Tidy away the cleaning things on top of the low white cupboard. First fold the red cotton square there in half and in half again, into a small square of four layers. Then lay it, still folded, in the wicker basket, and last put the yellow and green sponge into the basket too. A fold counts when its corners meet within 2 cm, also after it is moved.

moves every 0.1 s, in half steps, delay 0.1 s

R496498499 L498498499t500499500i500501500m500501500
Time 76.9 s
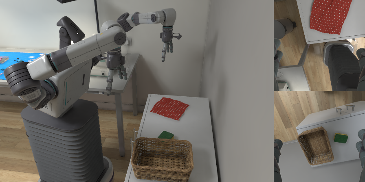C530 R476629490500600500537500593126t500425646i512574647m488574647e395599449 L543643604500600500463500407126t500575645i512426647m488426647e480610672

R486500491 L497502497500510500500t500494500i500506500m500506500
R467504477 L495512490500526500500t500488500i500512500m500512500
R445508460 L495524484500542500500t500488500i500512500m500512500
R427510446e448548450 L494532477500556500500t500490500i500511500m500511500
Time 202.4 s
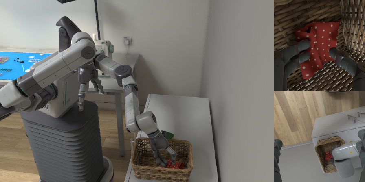C530 R450634470500600500537500593126t500425646i512574647m488574647e374616433 L533719460542587475575451456033t500525645i512475647m488475647e479657568

L489454507498500499500i500501500m500501500e506472506
L491468508
L496486505
hold
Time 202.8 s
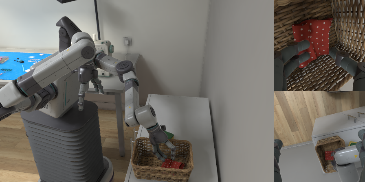C530 R450634470500600500537500593126t500425646i512574647m488574647e374616433 L532712461543587474575450456032t500525645i512476647m488476647e481652570

hold
Rt500503500i500498500m500498500 L491470510
Rt500508500i500492500m500492500 L486440519501500503500
Rt500512500i500488500m500488500 L482414538503498505500
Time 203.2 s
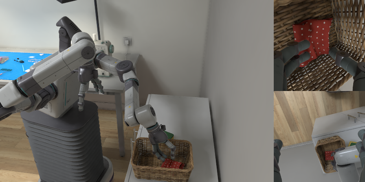C530 R450634470500600500537500593125t500429646i512570647m488570647e374616433 L531707462542587475575451456032t500525645i512476647m488476647e483649572

Rt500511500i500489500m500489500 L481406561501496509500
Rt500508499i500490499m500490499 L489420589501492511500e550446576
Rt500506500i500489500m500489500 L501440611502488513500e552454596
Rt500505500i500491500m500491500 L508462624502486515500e549470603
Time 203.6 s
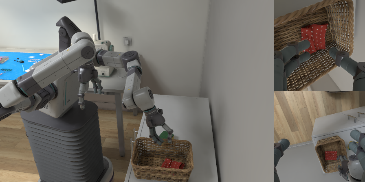C530 R450634470500600500537500593101t500440646i512558647m488558647e374616433 L528692476538589477579455459032t500525645i512476647m488476647e493637588

R503500503500498500500t500506500i500495500m500495500 L510472629502486515500e545480612
R518510510500492500500t500505500i500501500m500501500 L510474631502486515500e537486610
R536524520500482500500t500503501i500494500m500494500 L510476631502484515500e529494610
R558538529500472500500t500498500i500499500m500499500 L512474629502484515500e519492607
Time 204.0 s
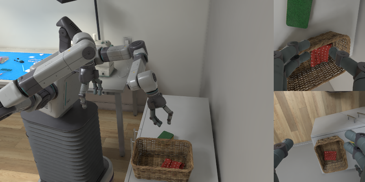C530 R452636471500600500533500594089t500446646i512552647m488552647e376616434 L530687501531593481587464467032t500525645i512476647m488476647e502634613

R575548536500464500500t500502500 L512476629502484515500e512494604
R584554539498460499500t500511500i500493500m500493500 L512478629502484513500e504496600
R588558540499458497500t500502500i500501500m500501500 L512476629502484513500e498498602
R589562543501458498500t500504500i500497500m500497500 L510476631504484514500e492502600
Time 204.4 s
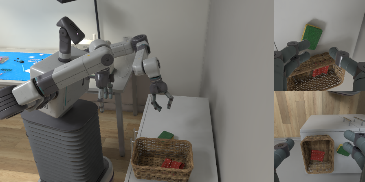C530 R469647478499600500507500600079t500451646i512547647m488547647e390613437 L533682528524596484593472477032t500525645i512476647m488476647e503632636

R589562543501458498500t500497499i500504500m500504500 L508478628504484514500e486500592
R592562541501456498500 L510476629504484514500
R590558541501456498500 L511474627504484514500
R590560541500456500500 L509478624505484512500
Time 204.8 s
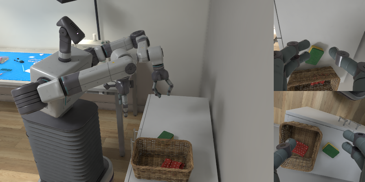C530 R488660486499600500476500597083t500450645i512549647m488549647e408615443 L535677555517598488598482487032t500525645i512476647m488476647e499633657

R590560541501456498500 L509480614505486512500e471504573
R590560541501458498500 L507482590503488509500
R589560538499458497500 L503484566502492507500
R589562538501458498500 L499492535
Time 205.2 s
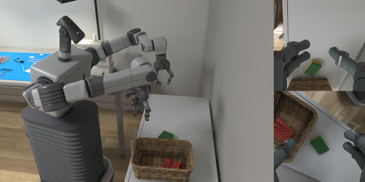C530 R507673495499600500447499585084t500449645i512550647m488550647e426620452 L537674576511599491599489497032t500525645i512476647m488476647e493634670

R589562538501456498500 L500494513502498501500
R585568537501458498500
R574574531499464497500
R554582523499474497500
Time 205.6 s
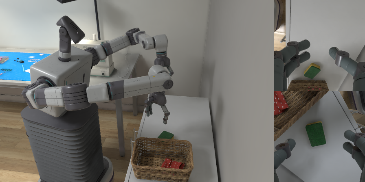C530 R528690504499600500422499563084t500449645i512550647m488550647e442630466 L538673579510599493599490498032t500525645i512476647m488476647e493634671

R530582511501484498500
R511572504
R501554498
R496526499
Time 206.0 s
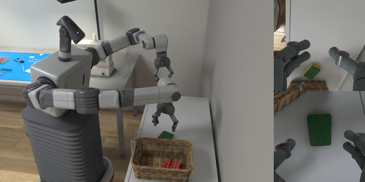C530 R533706505499600500418499557084t500449645i512550647m488550647e446638469 L537673579510599493599490498032t500525645i512476647m488476647e493634671

R496508499
hold
hold
hold
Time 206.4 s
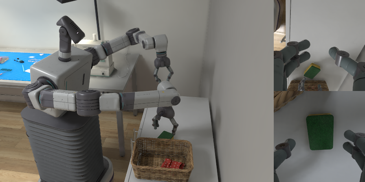C530 R533707505499600500418499557084t500449645i512550647m488550647e446638469 L537673579510599493599490498032t500525645i512476647m488476647e493634671

hold
L497498497
R495496496 L498496493
hold
L497496497
